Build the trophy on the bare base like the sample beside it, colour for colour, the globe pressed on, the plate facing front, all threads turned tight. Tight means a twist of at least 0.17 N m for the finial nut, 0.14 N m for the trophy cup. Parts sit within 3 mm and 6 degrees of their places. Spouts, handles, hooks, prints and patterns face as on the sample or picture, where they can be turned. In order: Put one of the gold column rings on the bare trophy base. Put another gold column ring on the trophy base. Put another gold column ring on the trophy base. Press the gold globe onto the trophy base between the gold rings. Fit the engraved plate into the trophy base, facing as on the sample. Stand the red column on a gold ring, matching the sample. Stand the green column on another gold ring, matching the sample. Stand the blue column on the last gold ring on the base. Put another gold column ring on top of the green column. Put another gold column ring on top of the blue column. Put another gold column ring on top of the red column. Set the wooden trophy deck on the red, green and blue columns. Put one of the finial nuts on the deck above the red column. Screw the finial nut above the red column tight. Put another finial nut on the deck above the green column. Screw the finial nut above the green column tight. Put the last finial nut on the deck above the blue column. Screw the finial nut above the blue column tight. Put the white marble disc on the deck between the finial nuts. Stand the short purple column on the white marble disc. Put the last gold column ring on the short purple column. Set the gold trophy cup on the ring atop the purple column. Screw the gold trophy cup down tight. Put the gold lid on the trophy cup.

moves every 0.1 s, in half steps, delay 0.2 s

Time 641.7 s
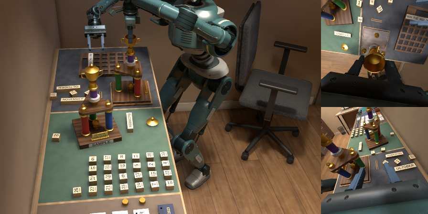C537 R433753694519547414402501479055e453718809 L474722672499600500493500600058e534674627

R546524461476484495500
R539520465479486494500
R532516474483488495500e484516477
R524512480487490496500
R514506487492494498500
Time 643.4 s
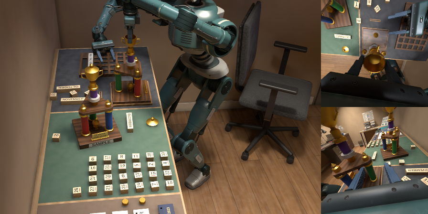C537 R445759684534526410406500465055e448724802 L474722672499600500500500600058e533674627

hold
L502500501500502500500
L502500501500500500500
hold
hold
L500500500500496500500
L500500500500494500500
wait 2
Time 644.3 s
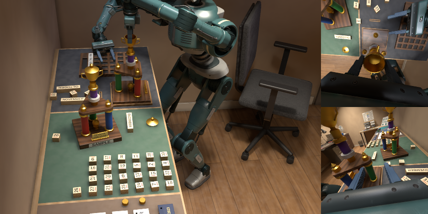C537 R445759684534526410406500465055e448724802 L474722672499600500500500600058e533674627

L502500501500496500500
hold
hold
L500500500500496500500
L500500500500494500500
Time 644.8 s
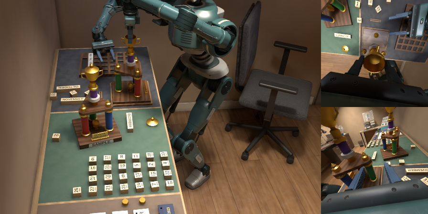C537 R445759684534526410406500465055e448724802 L474722672499600500497500600058e534674627

hold
hold
L502500501500496500500
hold
L502500501500496500500
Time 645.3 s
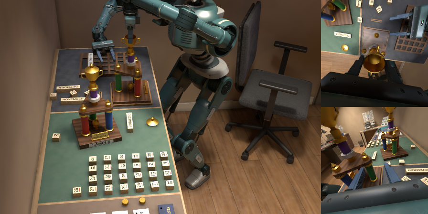C537 R445759684534526410406500465055e448724802 L474722672499600500494500600058e534674627

hold
hold
L500500500500462500500
L500500500500422500500
L500500500500404500500
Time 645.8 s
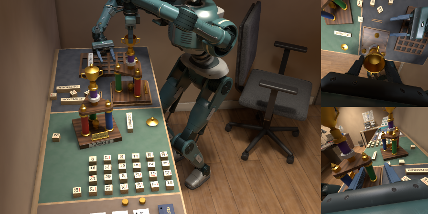C537 R445759684534526410406500465055e448724802 L474722672499600500489500599058e534673628

L502500501500404500500
L502500501500406500500e514472516
L500500500500406500500
L500500500500406500500
L500502500500404500500
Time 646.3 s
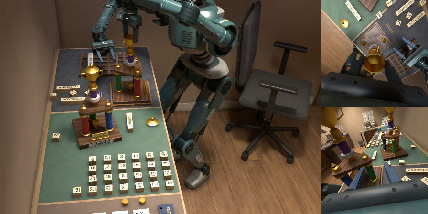C537 R445759684534526410406500465055e448724802 L474722672499600500418499557058e537666631

L500502500500404500500
L500502500500404500500
L500502500500402500500e514472531
L500502500501410498500
L500502500501444498500
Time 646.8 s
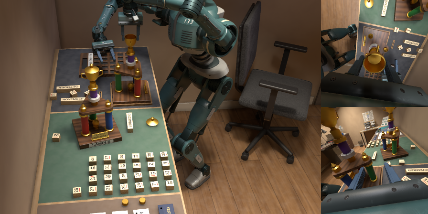C537 R445759684534526410406500465055e448724802 L474722672499600501404499472058e540660638

hold
hold
hold
L500502500500500500510
hold
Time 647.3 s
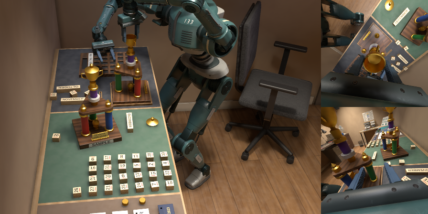C537 R445759684534526410406500465055e448725802 L474722673499600501419500442058e541658640

L501500498
hold
L500490500500510500500
L500476500500524500500
L500474500500550500500
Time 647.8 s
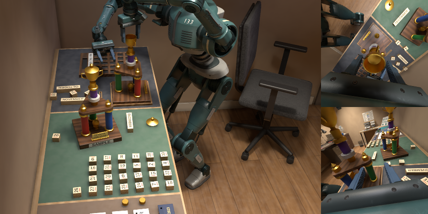C537 R445759684534526410406500465055e448725802 L474722672499600501419500442068e542658640

L500486500500582500500
L500498500500604500500
L498500499500610500500
L500500500500612500500
L500500500500612500500
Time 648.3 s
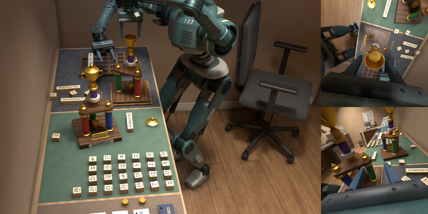C537 R445759684534526410406500465055e448725802 L474718672499600501401499514068e539663634

L500500500499610502500e488524482
L499500502499610502500
L499500502500610500500
L500500500500612500500
L500500500500610500500
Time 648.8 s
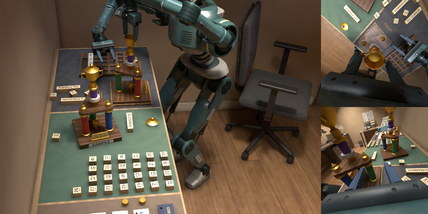C537 R445759684534526410406500465055e448725802 L474718672499600500461499592068e535670629

L500500500500612500500
L500500500500612500500e488522490
L500500500500612500500
L500508500500596500500
L499524502500566500500
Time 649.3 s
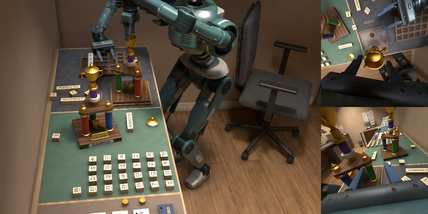C537 R445759684534526410406500465055e448724802 L474718672500600500550500587068e531677626

L499526502500536500500
L502516501500514500500
hold
L500500500
L500500500500500500497
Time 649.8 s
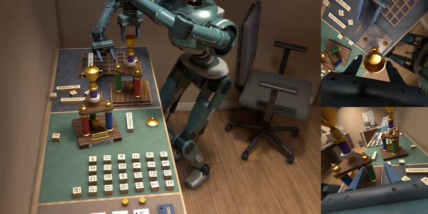C537 R445759684534526410406500465055e448724802 L474722672499600500581500558068e530681624

L500500500
L500500500500500500497
L500500500500500500497
L500500500500500500497
L500500500500500500497
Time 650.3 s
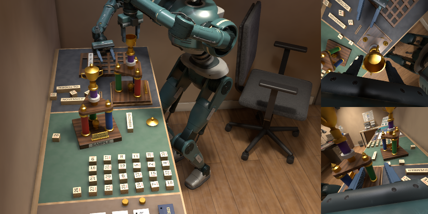C537 R445759684534526410406500465055e448724802 L474722672499600500581500558062e530681624

L500500500500500500497
L500500500500500500497
hold
L500500500500500500497
L500500500500476500500
L500500500500434500497
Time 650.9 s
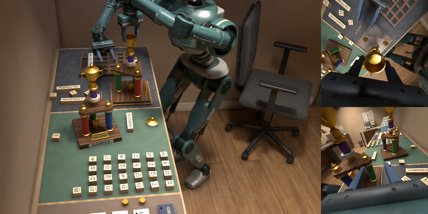C537 R445759684534526410406500465055e448724802 L474722672499600500580500559058e530681624

L500500500500404500500
L500500500500396500500e514472508
L500500500500392500500
L500500500500392500500
L500500500500392500500
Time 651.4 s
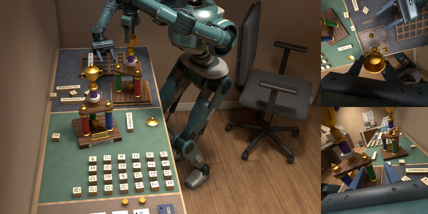C537 R445759684534526410406500465055e448724802 L474722672499600500515500599058e533676626

L500500500500394500500
L500500500501394498500
L500500500501392498500e515470519
L500500500500394500500
L500500500500394500500
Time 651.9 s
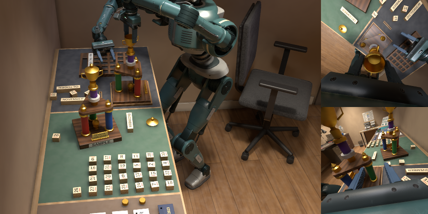C537 R445759684534526410406500465055e448724802 L474722672500600501420499560058e536669630

L500500500500392500500
L500500500498392499500
L500500500498392499500
L500500500501394498500
L501500498501416498500
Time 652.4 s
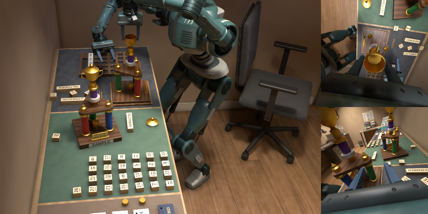C537 R445759684534526410406500465055e448725802 L474722672499600500403499476058e540661636

L501500498500458500500
hold
hold
L500500500500500500509
hold
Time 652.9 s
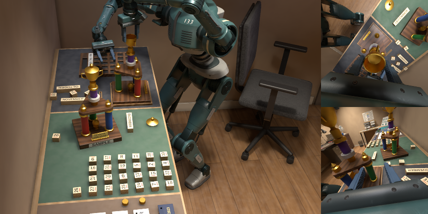C537 R445759684534526410406500465055e448725802 L474722673499600501419500442058e541659639

hold
L500500500
L500498500500504500500
L500484500500516500500
L500472500500534500500
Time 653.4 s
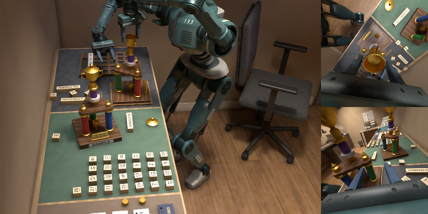C537 R445759684534526410406500465055e448725802 L474721672499600501417500444067e541659638

L500480500498566499500
L500492500500596500500
L500500500500608500500
L500500500500610500500e487524480
L500500500500612500500
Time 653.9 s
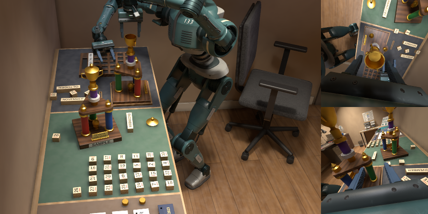C537 R445759683534526410406500465055e448725802 L474718672499600500401499514067e539663634

L500500500500610500500
L500500500500612500500
L500500500500610500500
L500500500502612501500
L500500500502612501500
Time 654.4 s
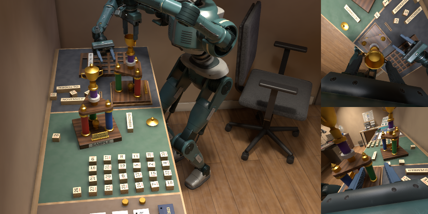C537 R445759684534526410406500465055e448725802 L474718672500600500461500592067e535670629

L500500500499610502500e490520491
L499500502499610502500
L499500502500612500500
L500504500500606500500
L500516500500582500500
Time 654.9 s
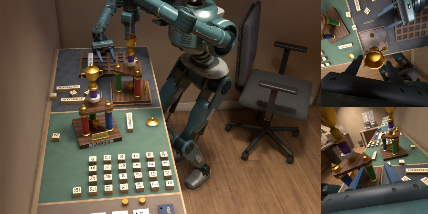C537 R445759684534526410406500465055e448724802 L474718672500600500558500582067e532677626

L500526500500552500500
L500522500500524500500
L500508500500508500500
hold
L500500500500500500497
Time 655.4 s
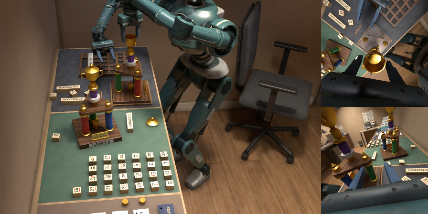C537 R445759684534526410406500465055e448725802 L474722672500600500581500558067e530682624

hold
L500500500500500500497
hold
L500500500500500500497
hold
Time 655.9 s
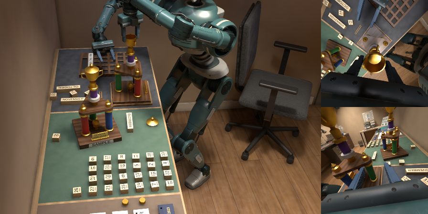C537 R445759684534526410406500465055e448725802 L474722672500600500581500558058e530682624

L500500500500500500497
hold
L500500500500492500497
L500500500500456500500
L500500500500416500497
L500500500500398500500e513472506
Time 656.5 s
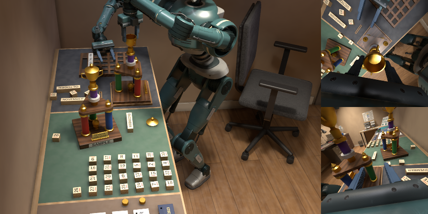C537 R445759684534526410406500465055e448725802 L474722672499600500567500574058e530681625

L500500500500394500500
L500500500500392500500
L500500500500392500500
L500500500500394500500
L500500500501392498500
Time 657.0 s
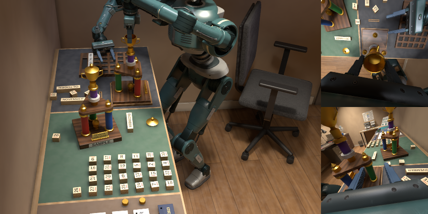C537 R445759684534526410406500465055e448724802 L474722672499600500486499599058e533675627

L500500500501394498500e514470516
L500500500500392500500
L500500500498394499500
L500500500498394499500
L500500500500394500500
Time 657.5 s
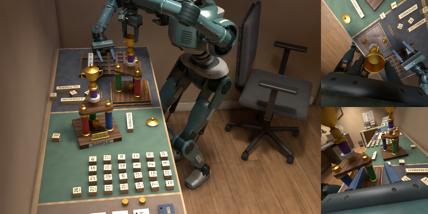C537 R445759684534526410406500465055e448724802 L474722672499600501410499543058e537667631

L501500498500392500500
L501500498501392498500
L501500498499400498500
L501500498498436499500
L501500498500476500500
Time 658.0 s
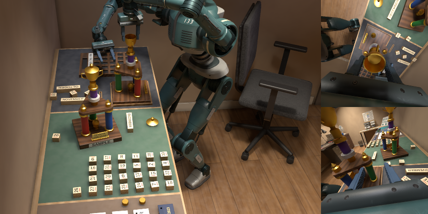C537 R445759684534526410406500465055e448724802 L474722673499600501416500445058e540660637

hold
L501500498500500500500
L501500498500500500509
hold
hold
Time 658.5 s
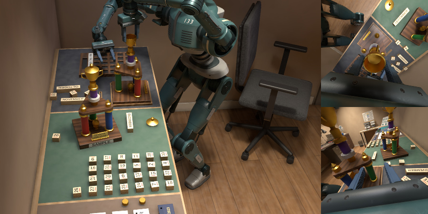C537 R445759684534526410406500465055e448724802 L474722673499600501419500441058e540659637

hold
L499498502500504500500
L499486502500516500500
L500474500500534500500
L500478500500566500500
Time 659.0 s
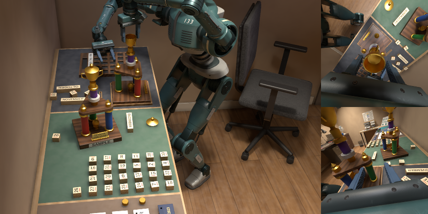C537 R445759684534526410406500465055e448724802 L474720672499600501416500446067e540659637

L500492500500594500500e490520485
L500500500500608500500
L500500500500612500500
L500500500500610500500
L500500500500612500500
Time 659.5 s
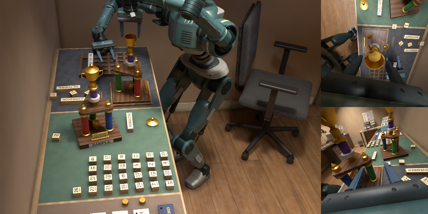C537 R445759684534526410406500465055e448725802 L474718672500600501403499524067e538665633

L500500500499612502500
L500500500499612502500
L500500500500612500500
L500500500500612500500
L499500502500610500500e490520491
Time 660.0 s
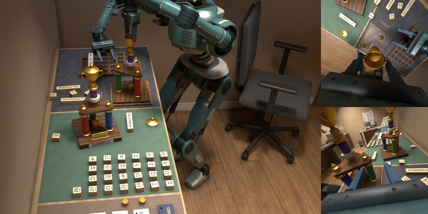C537 R445759684534526410406500465055e448725802 L474718672499600500471500596067e534673628

L499500502500612500500
L500500500500610500500
L500504500500604500500
L500516500500582500500
L499528502500552500500
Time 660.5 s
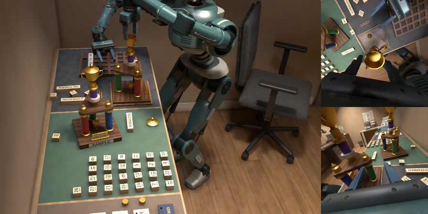C537 R445759684534526410406500465055e448724802 L474718672499600500565500576067e531679626

L500522500500524500500
L500508500500508500500
L500500500
L500500500500500500497
hold
